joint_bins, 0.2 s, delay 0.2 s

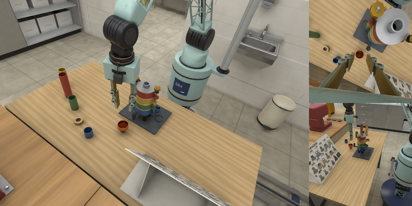R joints 6 29 113 0 39 152, 696 -68 195, -3 0 -100, -38 93 1, 52. Torso joints 83. Base. Camera 1129 304 774, -64 -32 -70, -54 83 11

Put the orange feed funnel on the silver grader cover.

128 133 129 128 122 130 75 128 128 128 128
